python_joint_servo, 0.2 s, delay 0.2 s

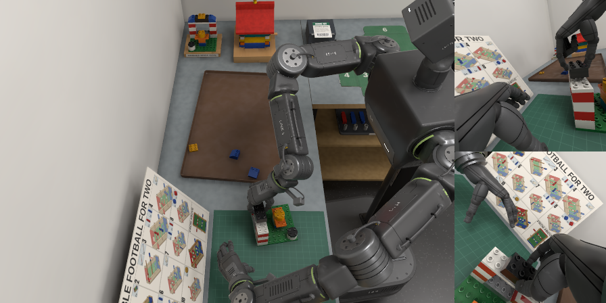R joints 102 -4 -114 91 63 -71 105, 501 117 117, 0 0 -100, 100 -1 0, 16, tips 14 19 104, 14 57 105, 5 38 53, -8 36 47, -18 35 42. L joints 88 35 -139 47 -162 -69 -85, 577 229 66, -28 -51 -81, -56 78 -30, 81, tips 13 10 103, 18 -89 104, 3 -90 105, -11 -90 102, -24 -88 86. Torso joints 681. Base. Camera 626 634 1093, -5 -61 -79, -99 14 -5
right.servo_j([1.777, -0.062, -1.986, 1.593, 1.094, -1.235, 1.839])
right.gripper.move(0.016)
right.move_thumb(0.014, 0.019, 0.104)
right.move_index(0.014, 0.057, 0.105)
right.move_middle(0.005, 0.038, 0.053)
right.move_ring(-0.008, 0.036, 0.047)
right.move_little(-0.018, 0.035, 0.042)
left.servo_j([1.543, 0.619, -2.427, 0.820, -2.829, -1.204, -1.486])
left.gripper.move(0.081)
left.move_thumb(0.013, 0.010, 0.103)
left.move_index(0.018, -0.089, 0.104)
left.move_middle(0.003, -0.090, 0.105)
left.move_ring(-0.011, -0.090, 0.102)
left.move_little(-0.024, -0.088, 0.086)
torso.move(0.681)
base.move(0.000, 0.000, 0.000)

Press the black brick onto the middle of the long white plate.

right.servo_j([1.732, -0.056, -1.953, 1.583, 1.054, -1.286, 1.824])
right.gripper.move(0.001)
right.move_thumb(0.018, 0.050, 0.092)
right.move_index(0.017, 0.028, 0.093)
right.move_middle(0.005, 0.037, 0.053)
right.move_little(-0.018, 0.034, 0.043)
left.servo_j([1.545, 0.620, -2.428, 0.822, -2.829, -1.203, -1.485])
